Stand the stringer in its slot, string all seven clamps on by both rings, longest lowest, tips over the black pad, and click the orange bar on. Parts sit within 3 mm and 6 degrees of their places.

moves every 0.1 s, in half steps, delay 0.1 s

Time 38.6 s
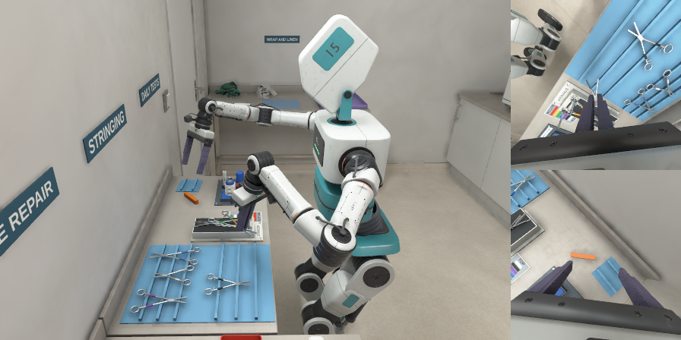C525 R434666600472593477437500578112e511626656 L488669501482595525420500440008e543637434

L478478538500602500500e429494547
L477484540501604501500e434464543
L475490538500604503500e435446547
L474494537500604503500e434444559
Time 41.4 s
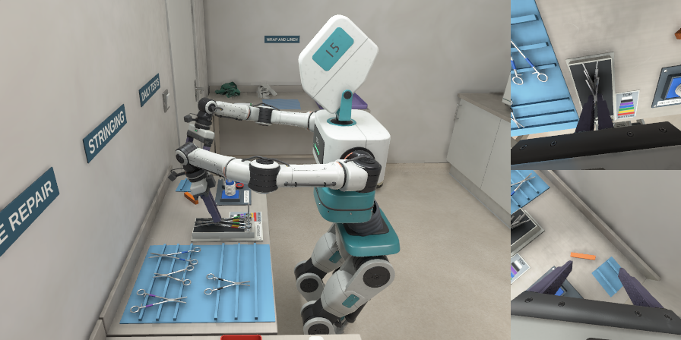C525 R434666600472593477437500578112e511625657 L467682527532595500499500600008e506616482

hold
L500500500
hold
L500500500500502500518
hold
L501500501500500500500
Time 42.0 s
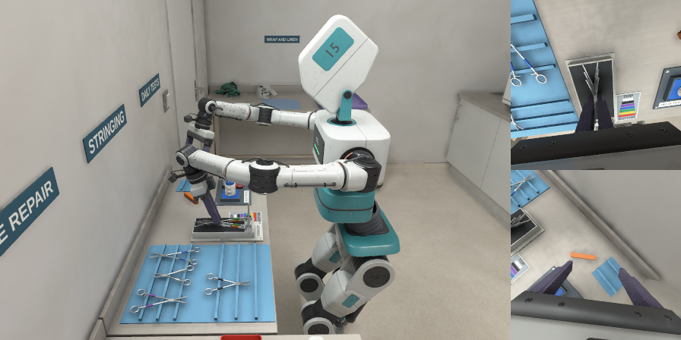C525 R434666600472593477437500578112e511625657 L467683527532595500500500600008e506616482

hold
hold
hold
hold
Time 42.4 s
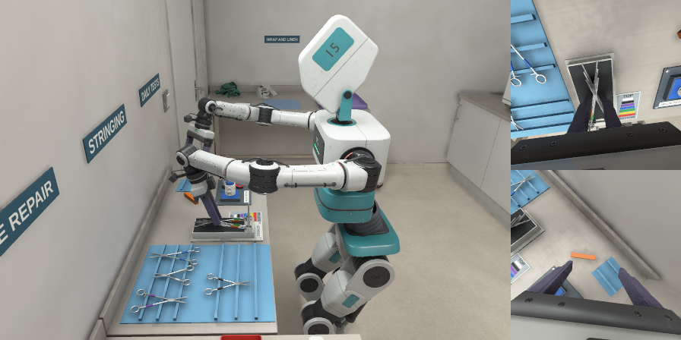C525 R434666600472593477437500578112e511625657 L468683527532595500500500600026e506616482

hold
L496482498500500503500
L491466492500500506500
L469466471501500516500
L446474449500500524500
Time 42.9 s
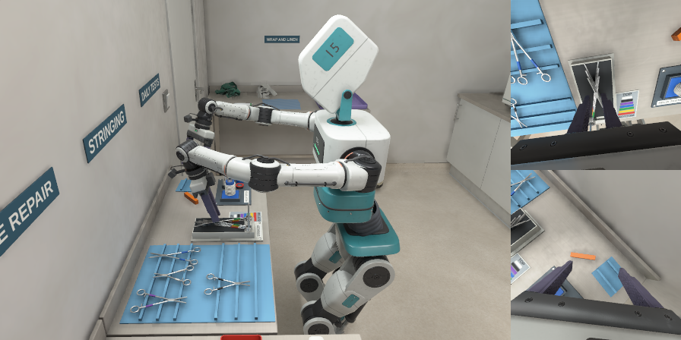C525 R434666601472593477437500578112e511625657 L464677524526596500500500600026e507613480

L427484434501500531500
L418492426501502537500
L414498422501502540500
L412500420499500541500
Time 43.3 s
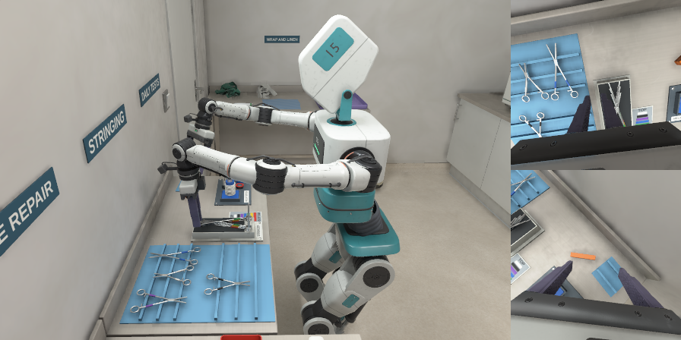C525 R434666600472593477437500578112e511626657 L447675509500600501501499600026e511611469

L414508422499500541500e526502448
L416518425501502540500e525508450
L430532439501502537500
L447544456500500533500
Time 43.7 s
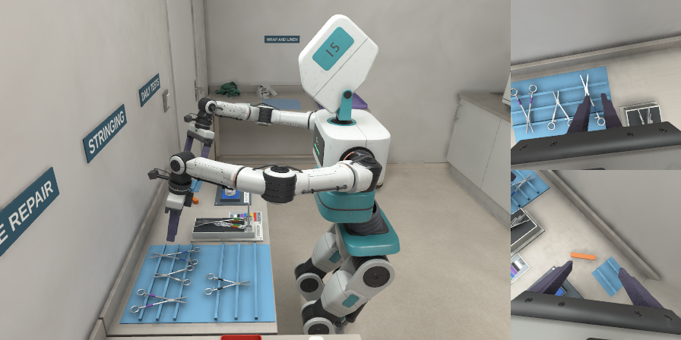C525 R434666600472593477437500578112e511625657 L430679493472596501502500600026e516613459

L470544476499500523500
L486536491501500513500
L496522498501500507500
hold
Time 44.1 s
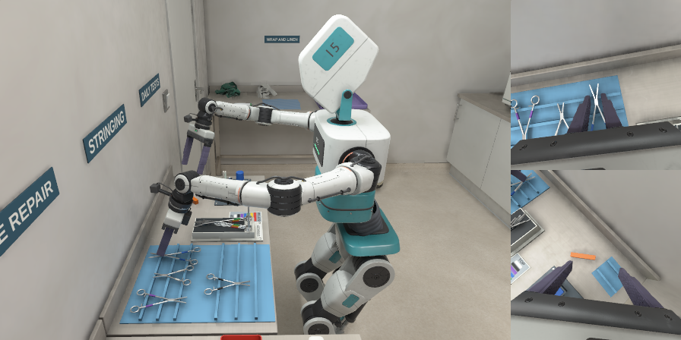C525 R434666600472593477437500578112e511625657 L425687489460592501502500600026e519617455

hold
hold
L500506500
L500512497
L500514497
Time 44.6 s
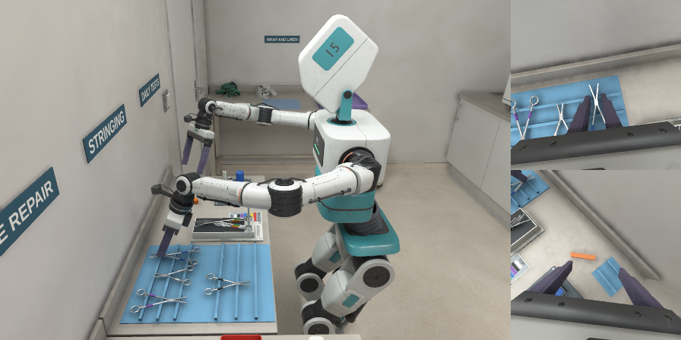C525 R434666600472593477437500578112e511625657 L425688489460592501502500600026e519618455

L500512500
hold
hold
L500500500499500499474
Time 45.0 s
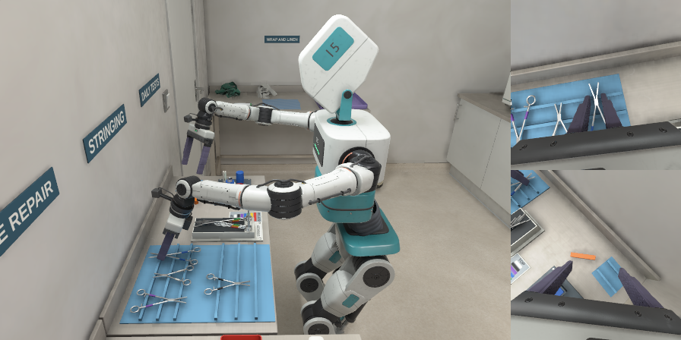C525 R434666600472593477437500578112e511625657 L425690489460592501502500600026e519619455

hold
L500500500500500500500
hold
hold
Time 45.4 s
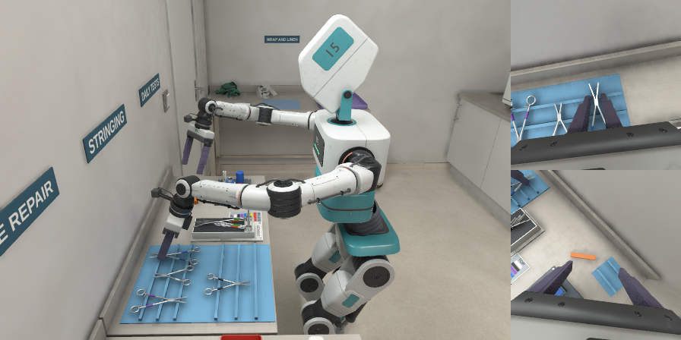C525 R434666600472593477437500578112e511625657 L425690489461592500502500600009e518619455

hold
hold
hold
L500482500
L501462501
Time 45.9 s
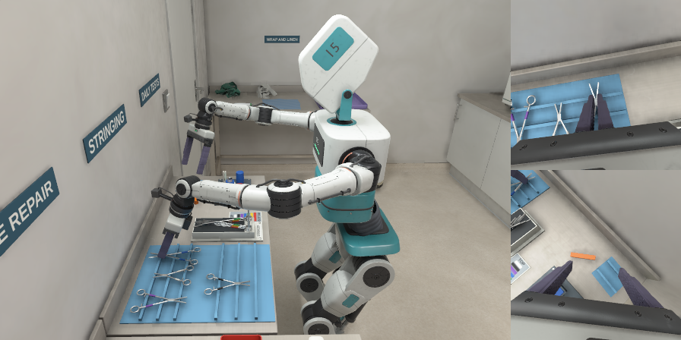C525 R434666600472593477437500578112e511625657 L425688489461592500502500600008e518618455

L505440506
L513428512
L531420526500498500500
L549424542
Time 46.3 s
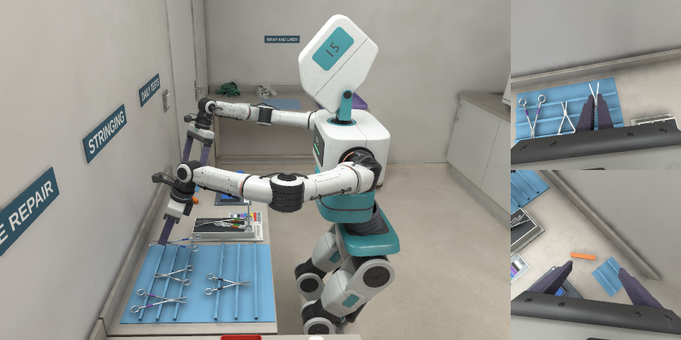C525 R434666600472593477437500578112e511625657 L429673492460592500501500600008e520611454

L561442556
L571462565500498497500
L577480568
L580492571
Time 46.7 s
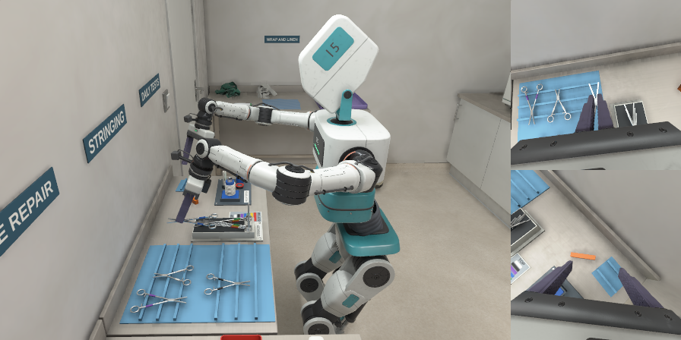C525 R434666600472593477437500578112e511625657 L444664506460592499500501600008e523606452

L581500572e500480508
L580502571501498499500
L572504562
L559506554
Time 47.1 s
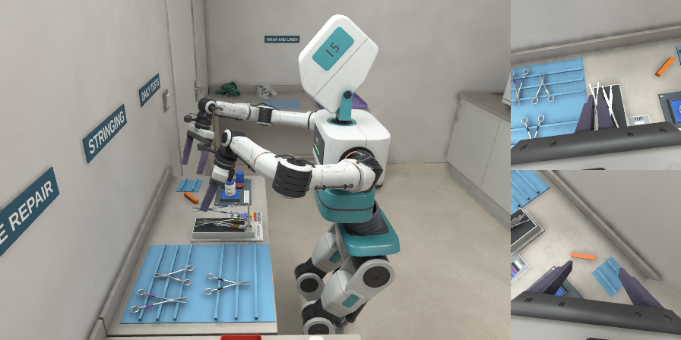C525 R434666600472593477437500578112e511625657 L461664521460592499499500600008e522602454

L542510541
L528512526
L513508512
hold
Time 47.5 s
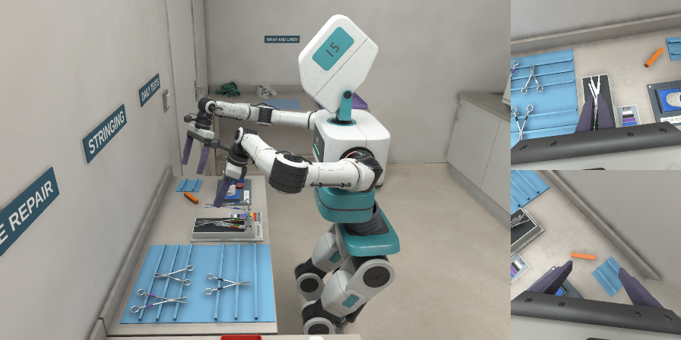C525 R434666600472593477437500578112e511625657 L467666527460592500499500600008e520602457

L500500500
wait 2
L500506500
L500516500
L501526501
